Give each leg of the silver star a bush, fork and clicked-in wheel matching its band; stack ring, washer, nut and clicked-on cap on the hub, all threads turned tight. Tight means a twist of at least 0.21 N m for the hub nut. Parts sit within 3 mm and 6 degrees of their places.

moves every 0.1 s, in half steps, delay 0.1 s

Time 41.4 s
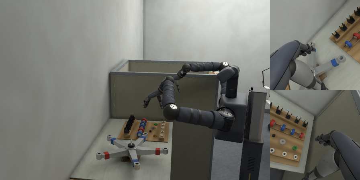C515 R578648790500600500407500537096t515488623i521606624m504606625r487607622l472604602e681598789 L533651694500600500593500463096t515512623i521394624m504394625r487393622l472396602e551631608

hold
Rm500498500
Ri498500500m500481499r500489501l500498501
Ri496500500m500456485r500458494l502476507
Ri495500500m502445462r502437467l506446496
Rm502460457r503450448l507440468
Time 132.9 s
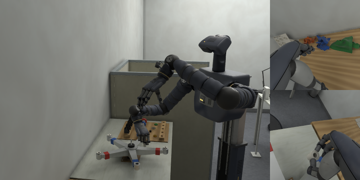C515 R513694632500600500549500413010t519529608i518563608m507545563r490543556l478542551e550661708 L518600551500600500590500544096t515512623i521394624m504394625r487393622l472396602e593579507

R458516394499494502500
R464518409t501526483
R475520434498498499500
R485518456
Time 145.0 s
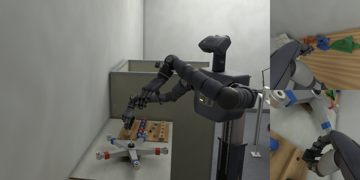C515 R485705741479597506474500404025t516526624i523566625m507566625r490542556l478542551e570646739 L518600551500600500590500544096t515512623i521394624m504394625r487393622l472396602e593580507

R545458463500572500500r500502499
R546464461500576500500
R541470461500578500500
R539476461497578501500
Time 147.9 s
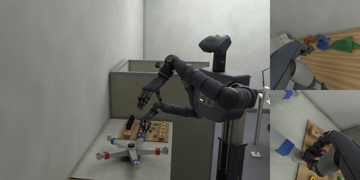C515 R520700714510597520410500543025t516526624i523566625m507566625r490543556l478542551e615667711 L518600551500600500590500544096t515512623i521394624m504394625r487393622l472396602e593580507

R500508500
hold
hold
R500502500t503526491i499487496m499486495
Rt501509498i500496499m500495499
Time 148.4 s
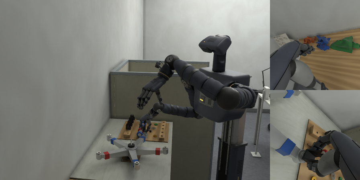C515 R520701714509597520409500542025t516526624i523566625m507566625r490543556l478542551e616668710 L518600551500600500590500544096t515512623i521394624m504394625r487393622l472396602e593580507

Rt500499500i500501500m500501500
Rt500498500i499502500m500502500
Rt500497500i499503500m500503500
Rt500496500i500504500m500504500
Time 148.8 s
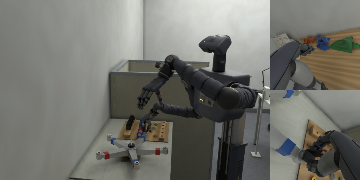C515 R520701714509597520409500543030t516523624i523568625m507568626r490543556l478542551e616668710 L518600551500600500590500544096t515512623i521394624m504394625r487393622l472396602e593580507

Rt500493500i500508500m500508500r500498504l501498502
Rt500495500i501506500l501497503
Rr500498507l500498506
Rt499500500r500500504
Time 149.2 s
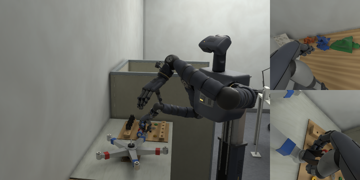C515 R520701714509597520409500543042t516518624i523575625m507575626r490542559l479540553e616668710 L518600551500600500590500544096t515512623i521394624m504394625r487393622l472396602e593580507

R500498500r500500504l500500503
R500488500l501500502
R500476500r500500502
R500466500l500500502
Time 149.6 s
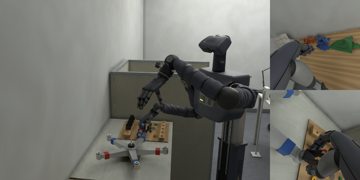C515 R520701714510597520410500543044t515517624i524576625m507576626r490541564l479539558e615668710 L518600551500600500590500544096t515512623i521394624m504394625r487393622l472396602e593580507

R499458502r500499501l500500501
R498454504r500499501
R496452514498502499500
R486462542495512502500
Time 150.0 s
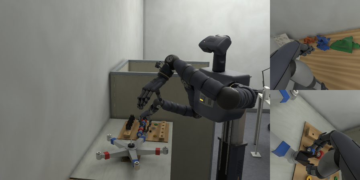C515 R520692715509597520410500543044t515517624i524576625m507576626r490540565l479539559e613667712 L518600551500600500590500544096t515512623i521394624m504394625r487393622l472396602e593580507

R475476574492526503500
R467494599489538506500e457506509
R463504613487548510500e452508505
R463512617487556514500e447510496
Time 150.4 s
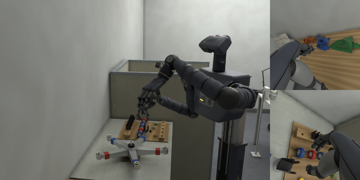C515 R515687728510599513418501557044t515517624i524576625m507576626r490540566l479539559e605668715 L518600551500600500590500544096t515512623i521394624m504394625r487393622l472396602e593580507

R464516615488560517500e440512493
R465520612490560517500e436510491
R466524610492560518500e433506494
R466526610494562519500e432500496
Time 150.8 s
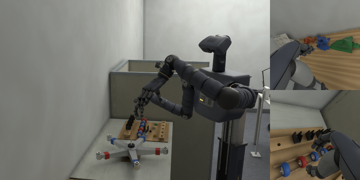C515 R506691755500600499453501588044t515517624i524576625m507576626r490540566l479539559e589670713 L518600551500600500590500544096t515512623i521394624m504394625r487393622l472396602e593580507

R464528609495560520500e428494500
R464530609499558522500e426486504
R465534607502554521500e425480510
R469534598503546517500e431474517
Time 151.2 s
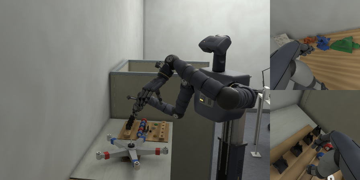C515 R499696775487599497489501599044t515517624i524576625m507576626r490540566l479539559e577669714 L518600551500600500590500544096t515512623i521394624m504394625r487393622l472396602e593579507

R473532584504534511500
R480526564504520506500
R486522542
R493514521
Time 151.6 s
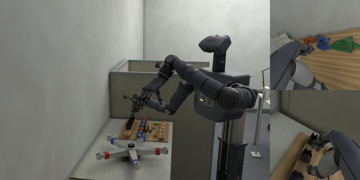C515 R493703793478598502515501599044t515517624i524576625m507576626r490540566l479539559e564663718 L518600551500600500590500544096t515512623i521394624m504394625r487393622l472396602e593580507

hold
hold
hold
R500516500
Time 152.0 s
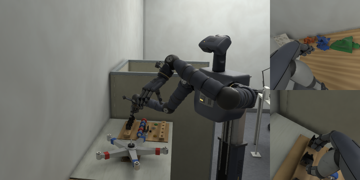C515 R492704795478597503515500599044t515517624i524576625m507576626r490540566l479539559e563661719 L518600551500600500590500544096t515512623i521394624m504394625r487393622l472396602e593580507

R499534502
R499542502
R500538500
R500532500
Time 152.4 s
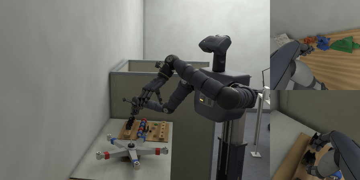C515 R492711796478597503515500599044t515517624i524576625m507576626r490540566l479539559e562661719 L518600551500600500590500544096t515512623i521394624m504394625r487393622l472396602e593580507

R503524499
R502514501
hold
R500502500
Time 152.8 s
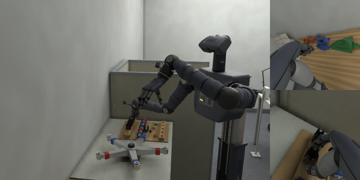C515 R492716796478597503515500599044t515517624i524576625m507576626r490540566l479539559e562661718 L518600551500600500590500544096t515512623i521394624m504394625r487393622l472396602e593580507

hold
Rt500505500i500495500m500494499
hold
Rt500505500i500495500m500494500
Rt500504500i500495500m500495500
